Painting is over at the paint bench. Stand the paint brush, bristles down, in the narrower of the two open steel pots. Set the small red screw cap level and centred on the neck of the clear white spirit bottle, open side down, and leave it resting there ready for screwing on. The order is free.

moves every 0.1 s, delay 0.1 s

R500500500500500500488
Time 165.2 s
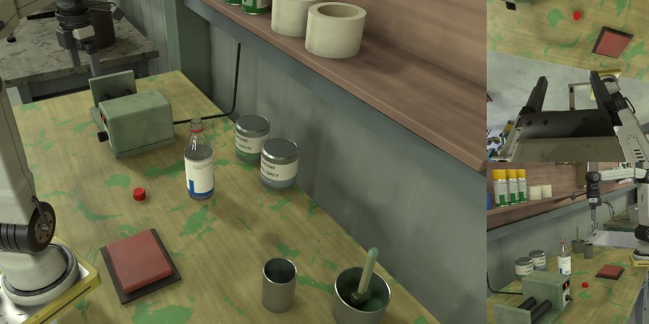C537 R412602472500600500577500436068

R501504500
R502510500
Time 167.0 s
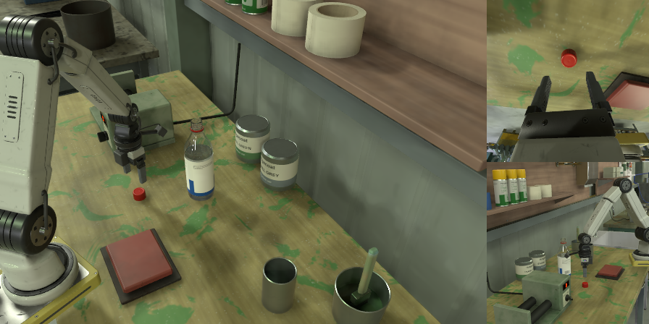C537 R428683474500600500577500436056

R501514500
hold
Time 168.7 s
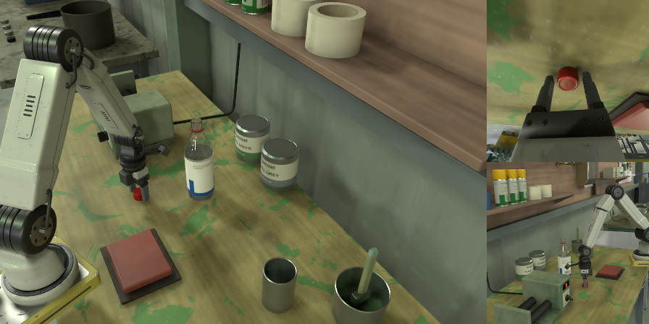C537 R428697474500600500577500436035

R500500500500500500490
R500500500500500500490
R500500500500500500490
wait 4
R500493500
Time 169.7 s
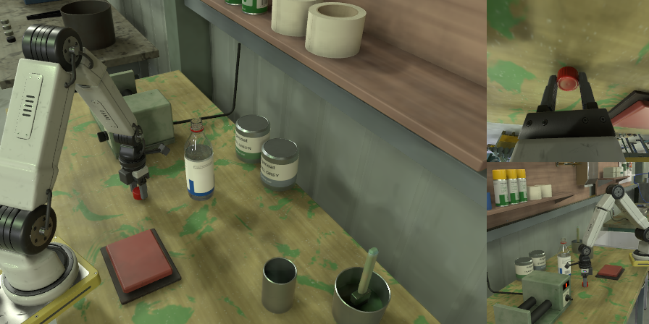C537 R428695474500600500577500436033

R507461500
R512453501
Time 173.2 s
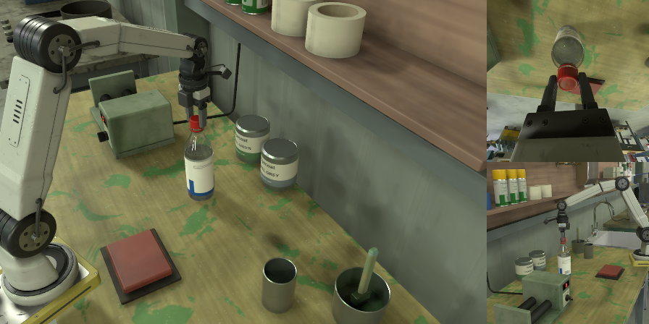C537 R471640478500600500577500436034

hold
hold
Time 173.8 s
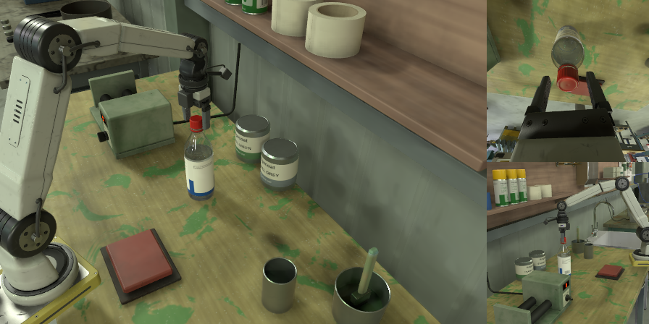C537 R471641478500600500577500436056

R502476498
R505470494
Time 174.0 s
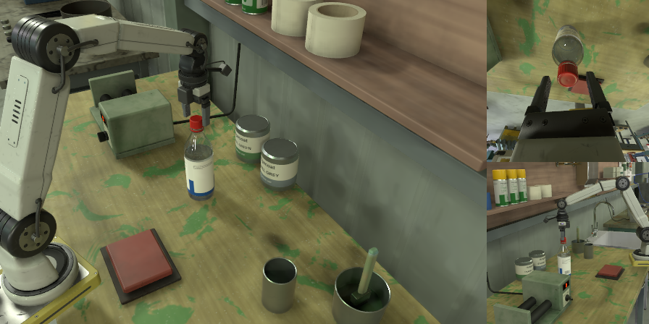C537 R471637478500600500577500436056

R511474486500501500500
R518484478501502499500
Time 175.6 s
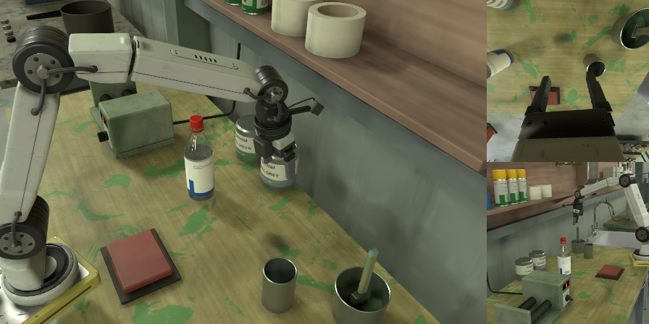C537 R519631420516598511563499422056

R534503458503505497500
R534503458503504497500
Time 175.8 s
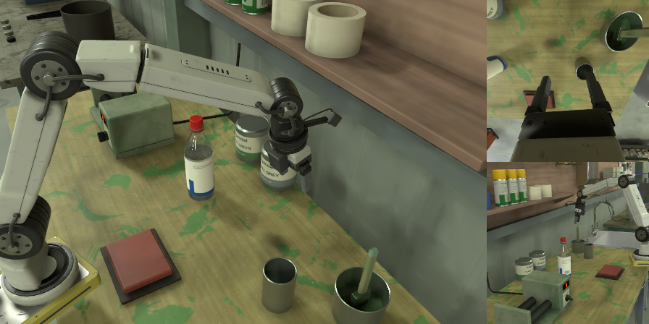C537 R526632412519597513560499420056

R534503458502504496500
R534504458502504496500
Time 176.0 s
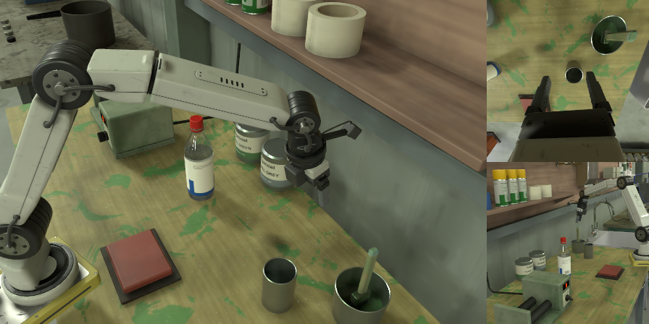C537 R535633400522596515557500418056

R535506459503505496500
R535510461503505496500
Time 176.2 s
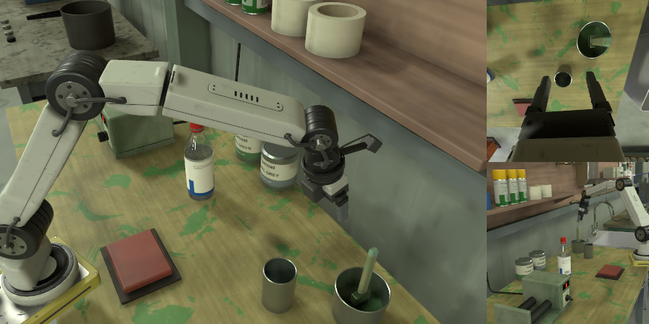C537 R541633394525596516555500417056

R532516469502503497500
R527521478501502498500
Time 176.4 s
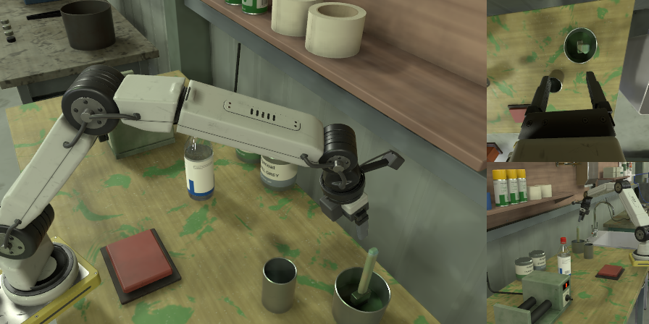C537 R550636384528594517552500414056

R518520489
R510515497
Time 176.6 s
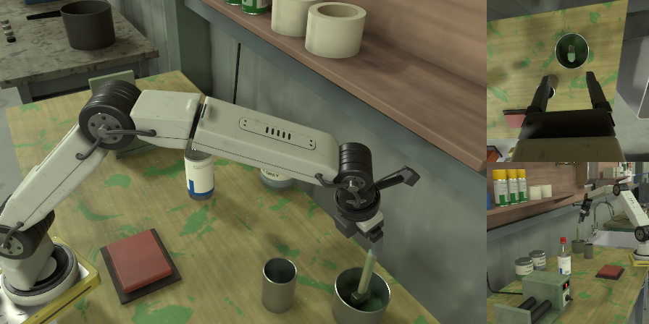C537 R554640381529594518551500414056

R504508500
hold
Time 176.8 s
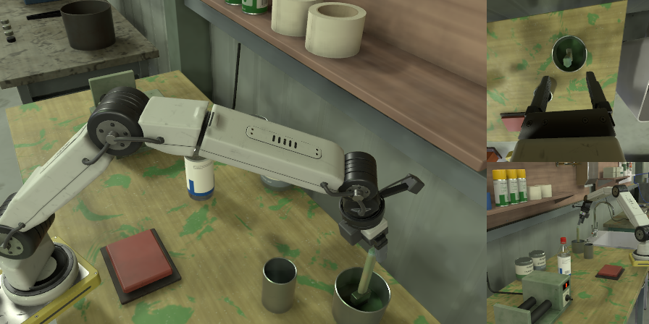C537 R557644380530594517551500414056

hold
R501504501
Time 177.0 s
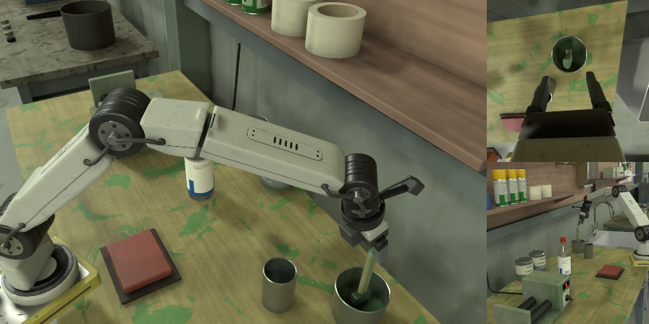C537 R557644380530594517551500414056

R503511502
R506521504
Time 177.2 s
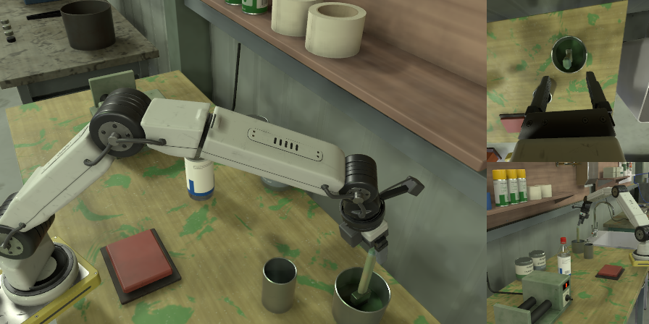C537 R557645380530594517551500414056

R509528505
R510531506
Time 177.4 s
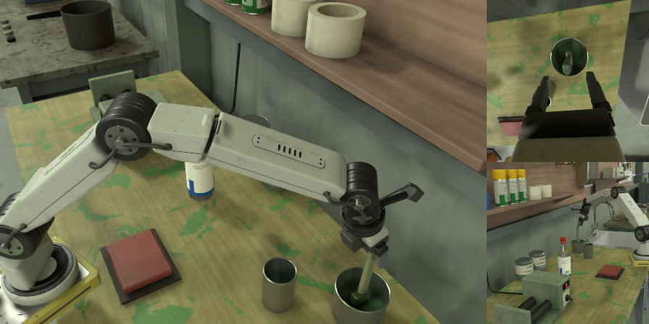C537 R559650381530594517551500414056

R509528506
R507521504
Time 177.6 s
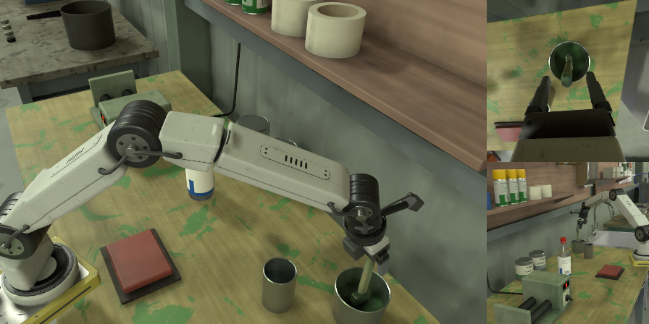C537 R561656382530594517551500414056

R504513502
R502506501
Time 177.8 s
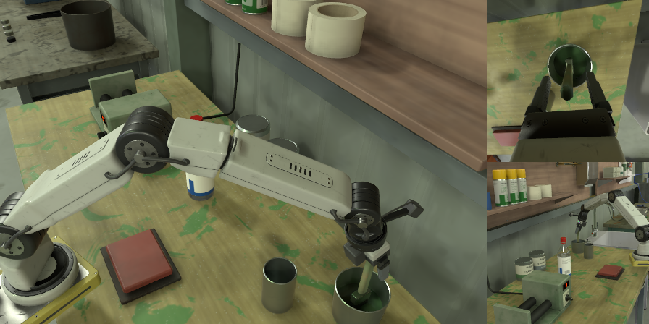C537 R562660383530594517551500414056

hold
hold
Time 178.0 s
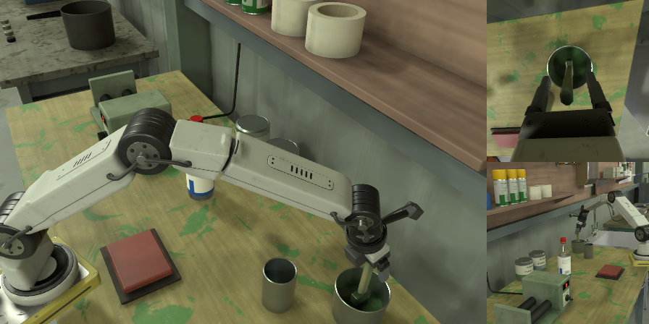C537 R562661383530594517551500414056

R500500500500500500460
R500500500500500500460
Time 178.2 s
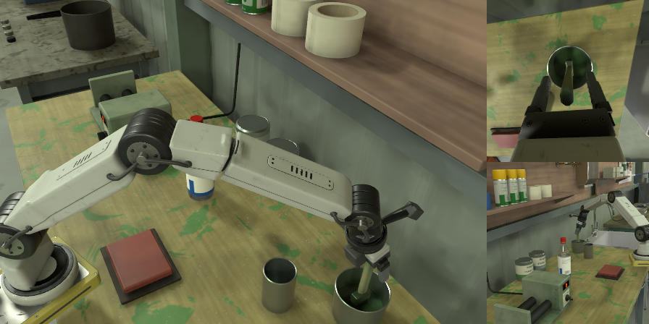C537 R562661383530594517551500414056

R500500500500500500460
R500500500500500500467
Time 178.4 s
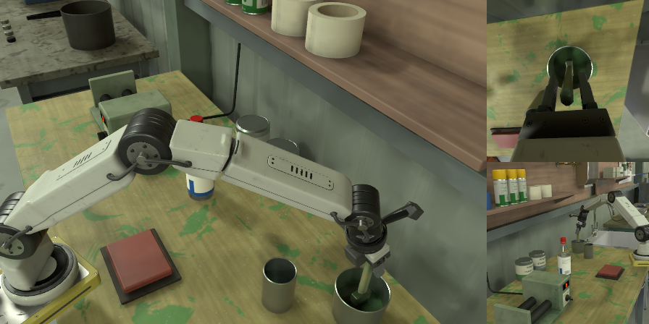C537 R563661383530594517551500414022

hold
hold
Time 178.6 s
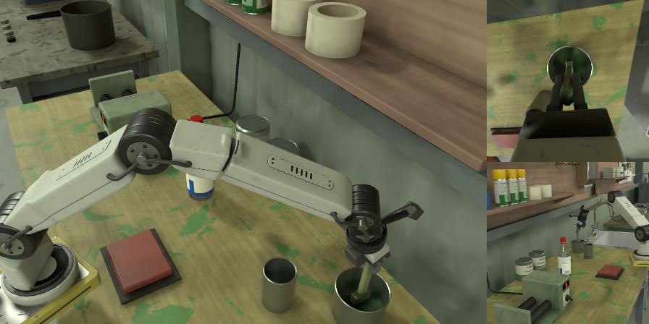C537 R563661383530594517551500414014

hold
hold
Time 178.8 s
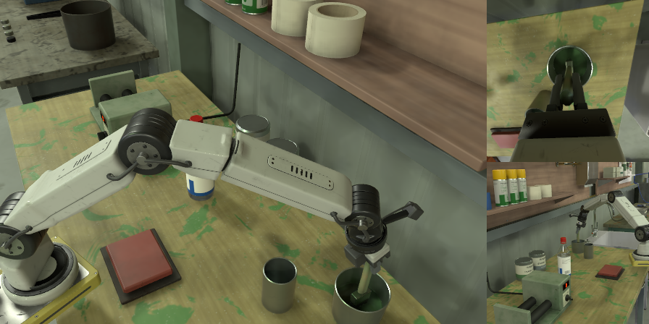C537 R563661383530594517551500414014

R500499500
R500494500
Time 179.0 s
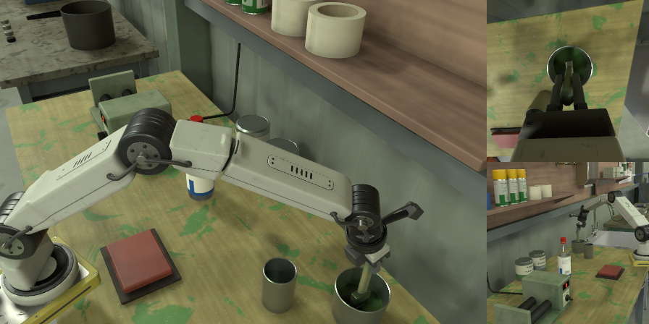C537 R563661383530594517551500414013

R500489500
R500484500
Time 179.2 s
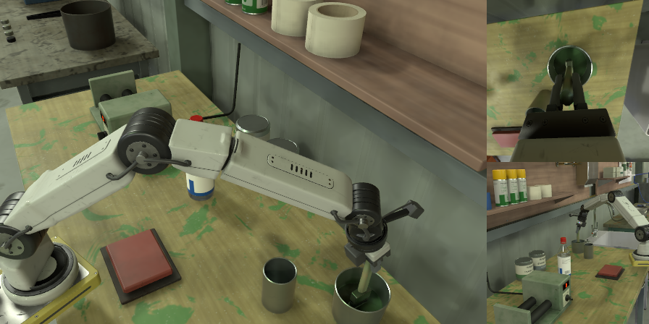C537 R562660383530594517551500414014

R500480500
R500473499
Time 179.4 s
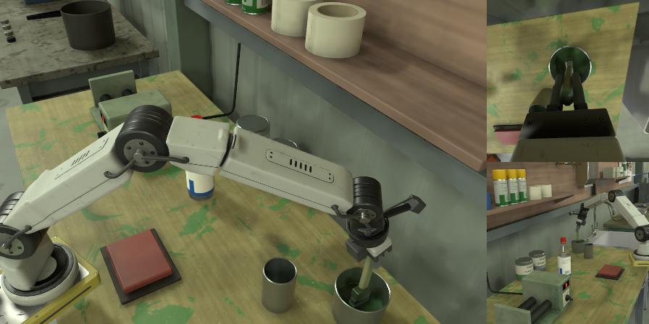C537 R562656383530594517551500414014

R499467499
R497461500
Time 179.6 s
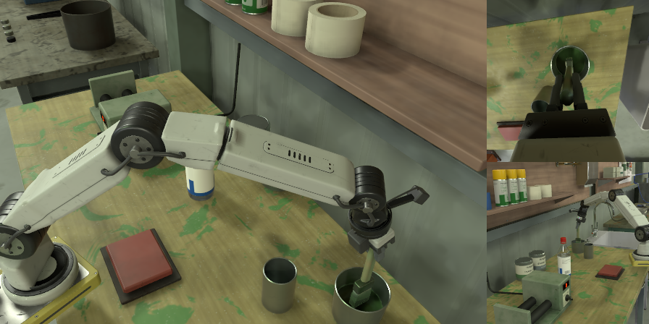C537 R562650383530594517551500414013

R493458502
R482464504
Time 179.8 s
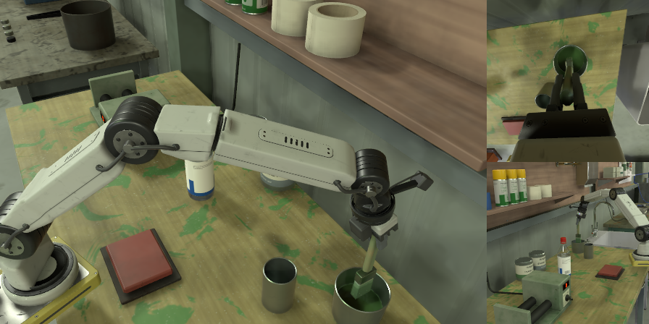C537 R562642383530594517551500414013

R471475506
R461487509
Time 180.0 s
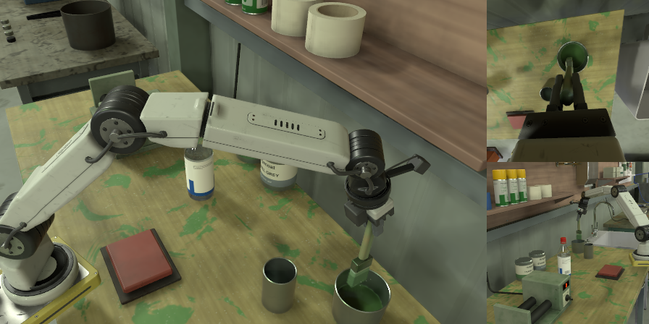C537 R557635384530594517551500414013

R453496510
R449500511
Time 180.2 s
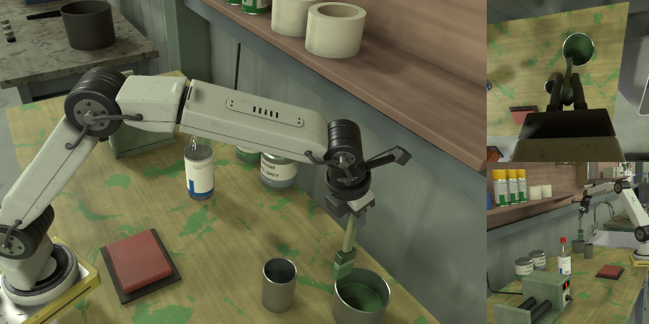C537 R548633386530594517550500414013

R449501511
R454502510
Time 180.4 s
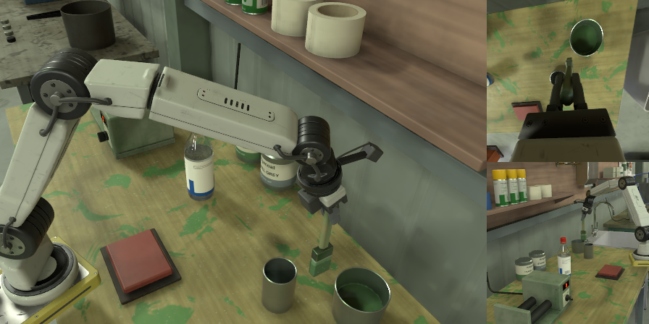C537 R540633387530594517551500414013

R460502508
R471501506
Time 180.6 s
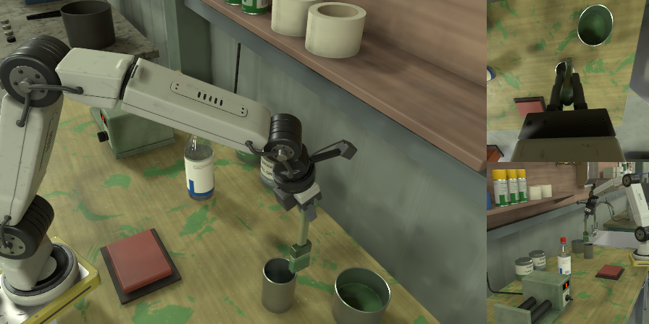C537 R528633390530594517551500414013

R482500504
R491500502
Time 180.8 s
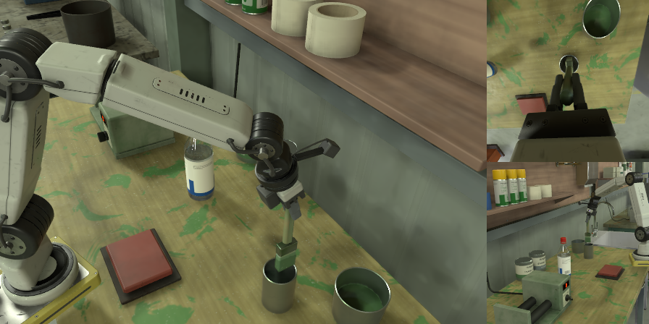C537 R522633391530594517550500414013

hold
hold
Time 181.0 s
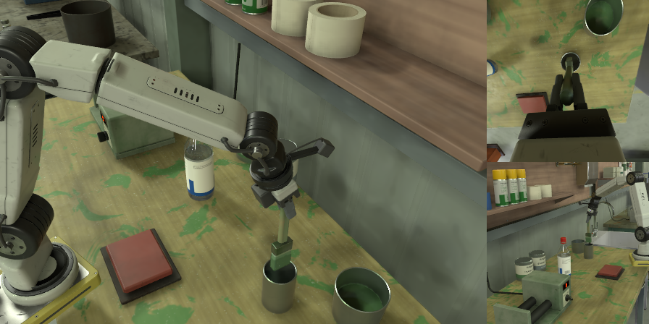C537 R521633391530594517551500414013

hold
hold
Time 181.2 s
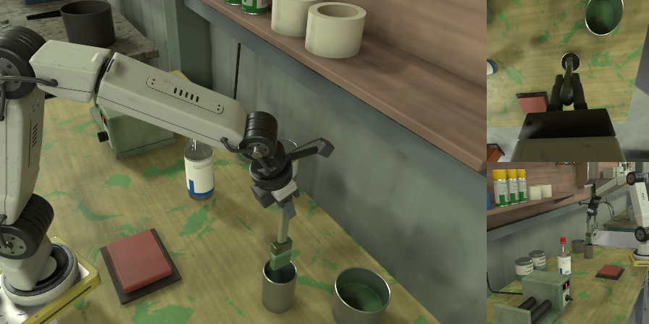C537 R521633391530594517551500414013

hold
hold
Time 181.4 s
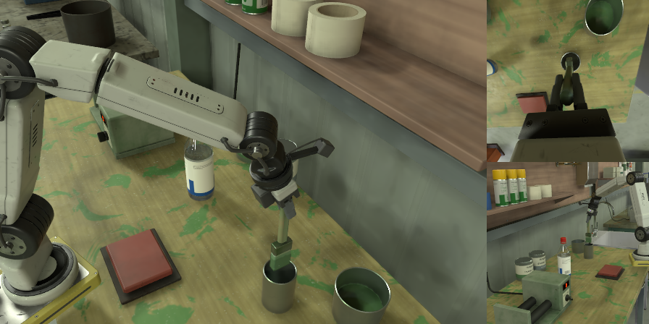C537 R521633391530594517551500414013

hold
R501506500
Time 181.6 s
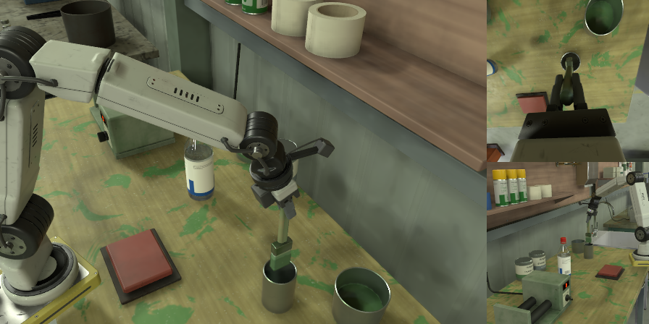C537 R521633391530594517551500414013

R502514500
R501526500
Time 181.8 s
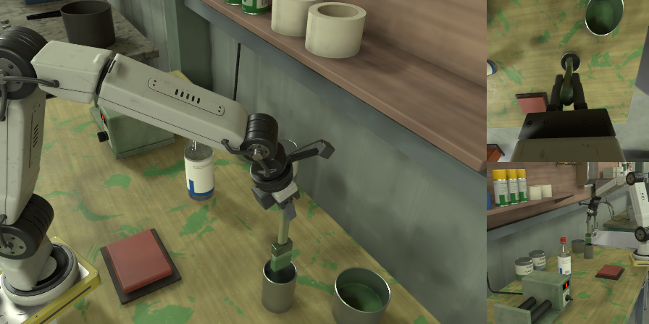C537 R521635391530594517551500414013

R500535500
R500542500
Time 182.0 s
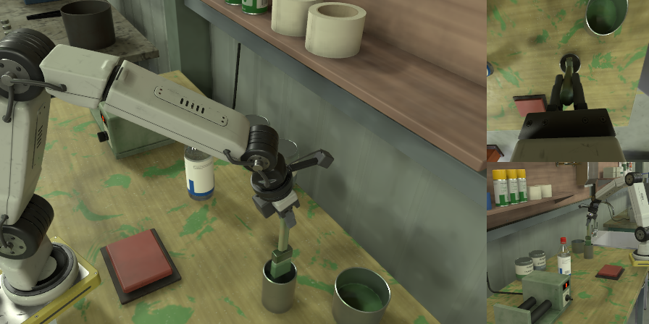C537 R522641391530594517551500414013

R500543500
R500536500
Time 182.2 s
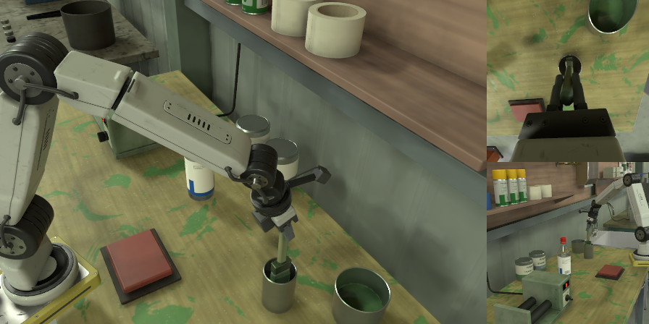C537 R522650391530594517551500414013

R500527500
R500518500
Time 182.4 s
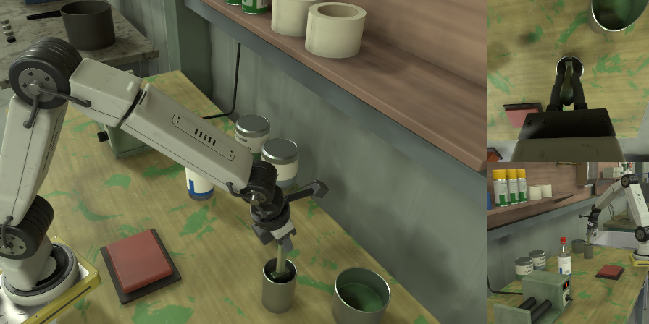C537 R522657391530594517551500414013

R500512500
R500506500
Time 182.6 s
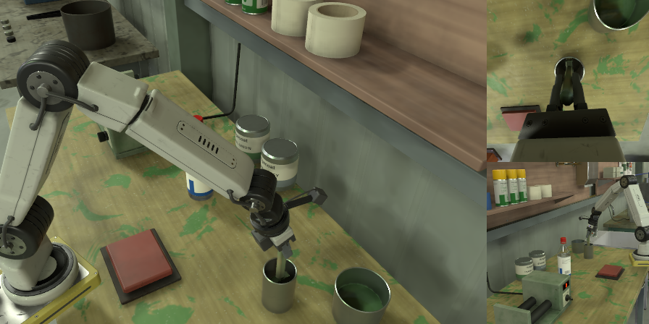C537 R522661391530594517551500414013

hold
hold
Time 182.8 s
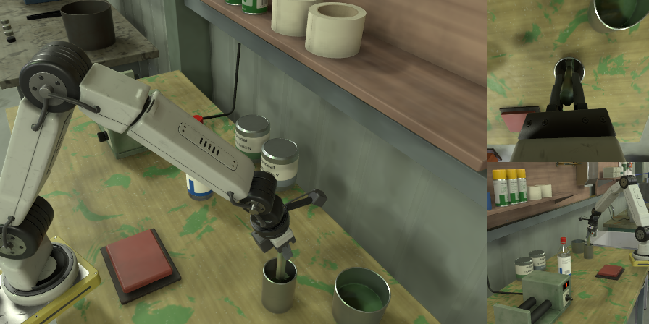C537 R522661391530594517551500414013

hold
R499502500500500500540
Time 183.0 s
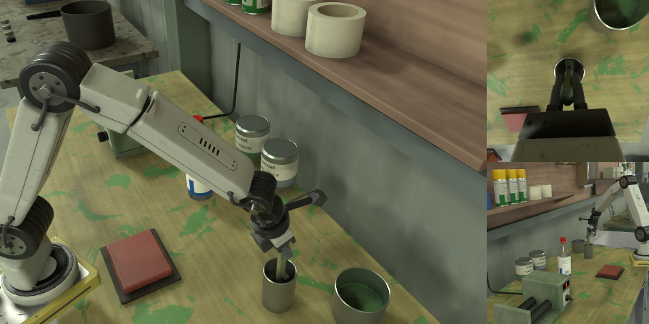C537 R522661391530594517550500414013

R499502500500500500540
R500500500500500500528
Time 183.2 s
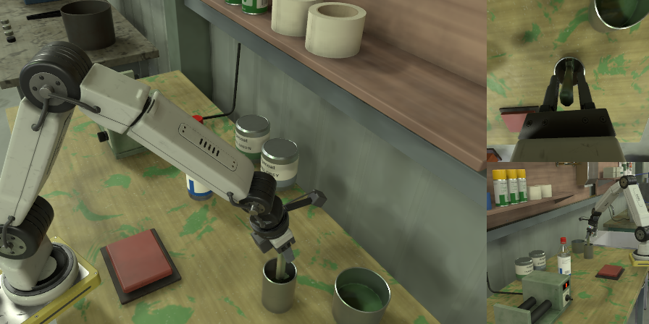C537 R521662391530594517550500414039

hold
R500498500500500500512
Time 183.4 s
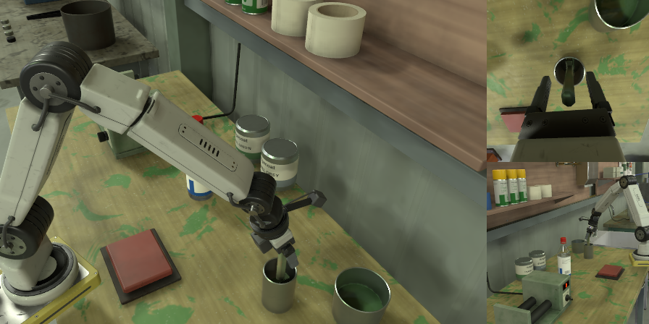C537 R522662391530594517550500414056

R499494499
R496487498
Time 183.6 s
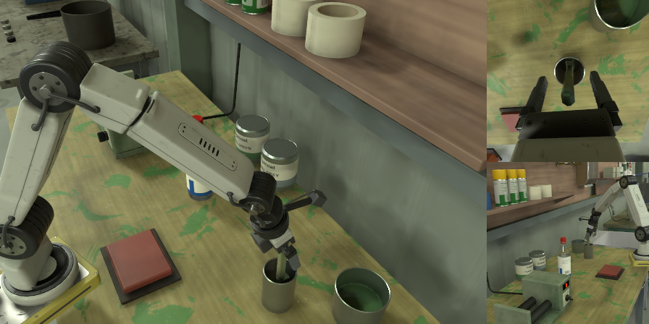C537 R521662391530594517550500414068

R493477496
R490468494
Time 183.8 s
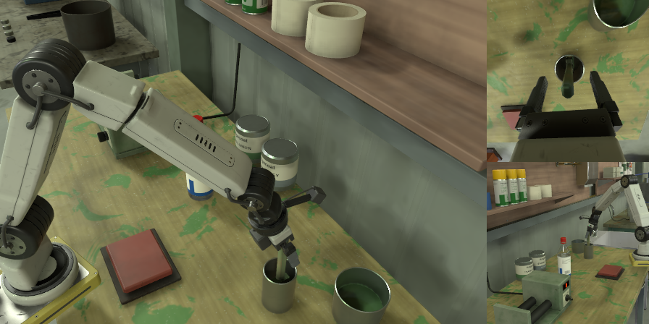C537 R520658391530594517551500414068

R487460493
R486457492
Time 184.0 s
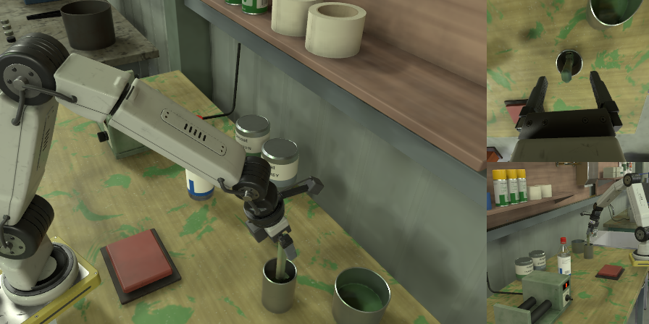C537 R518651389530594517550500414068

R487459492
R490466494
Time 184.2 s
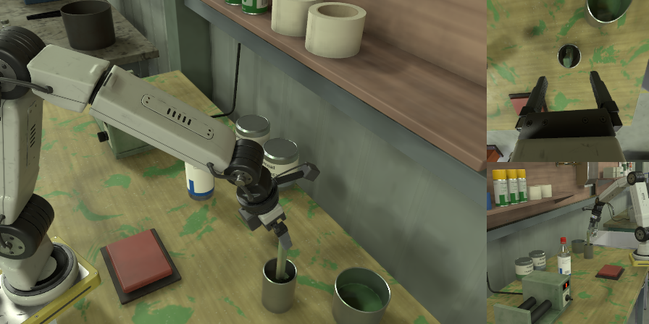C537 R515641387530594517550500414068

R493477496
R496486497
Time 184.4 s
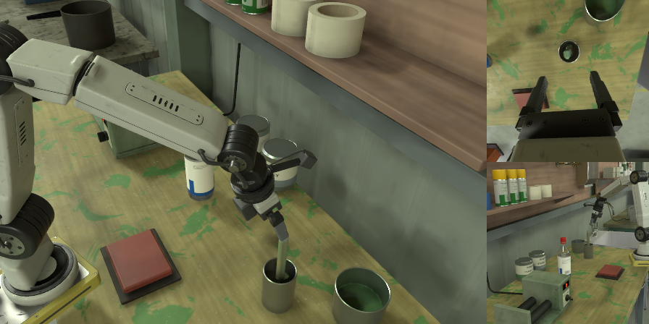C537 R513635386530594517550500414068

R498494499
hold
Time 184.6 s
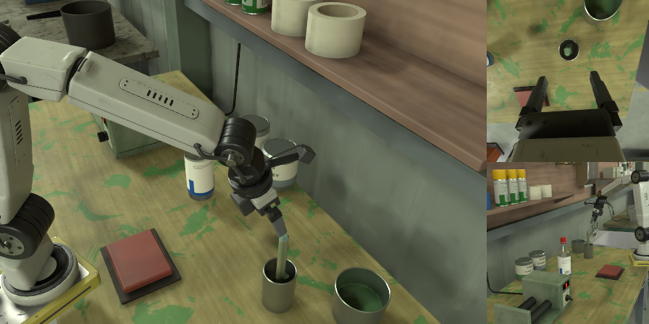C537 R512632386530594517550500414068

hold
hold
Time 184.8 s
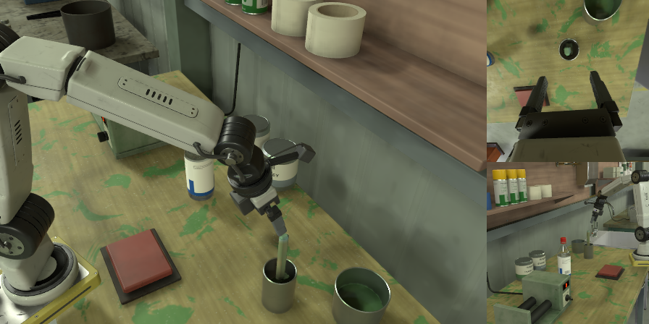C537 R512632386530594517550500414068

hold
hold
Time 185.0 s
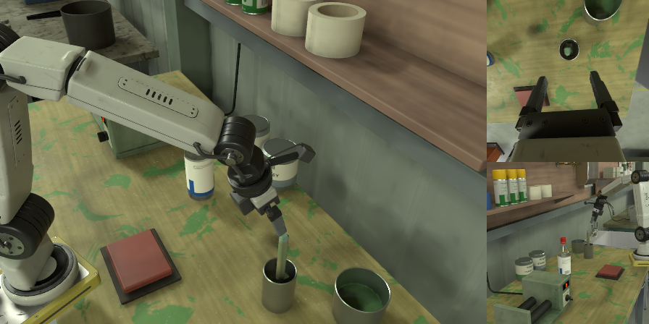C537 R512632386530594517550500414068

hold
hold
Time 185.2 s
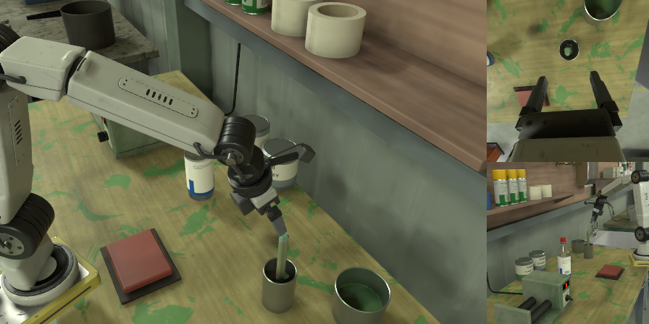C537 R512632386530594517550500414068

hold
hold
